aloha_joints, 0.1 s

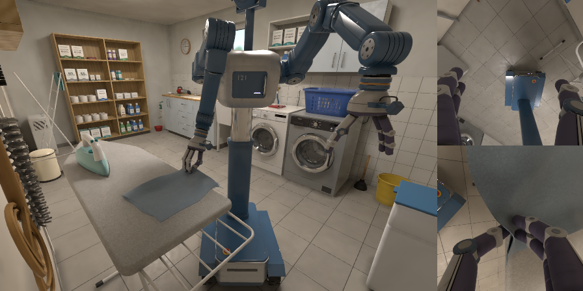R joints 118 -15 140 19 42 38, 376 -260 901, 34 -26 -90, 69 -58 43, 1, tips 0 -7 143, 12 11 147, -12 13 147. L joints 129 0 67 0 -61 90, 659 225 1111, 0 0 -100, 0 -100 0, 126, tips 0 75 145, 12 -74 147, -12 -74 147. Torso joints 838. Camera 1152 -136 1296, -94 -1 -34, -1 100 0
[2.254, 0.000, 1.170, 0.000, -1.067, 1.571, 1.00, 0.000, 0.075, 0.145, 0.012, -0.074, 0.147, -0.012, -0.074, 0.147, 2.062, -0.266, 2.448, 0.338, 0.734, 0.661, 0.01, 0.000, -0.007, 0.143, 0.012, 0.011, 0.147, -0.012, 0.013, 0.147, 0.838]

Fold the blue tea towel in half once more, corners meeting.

[2.254, 0.001, 1.170, 0.000, -1.067, 1.571, 1.00, 0.000, 0.075, 0.145, 0.012, -0.074, 0.147, -0.012, -0.074, 0.147, 2.131, -0.201, 2.454, 0.313, 0.630, 0.603, 0.00, 0.000, 0.001, 0.140, 0.012, 0.004, 0.144, -0.012, 0.005, 0.144, 0.838]
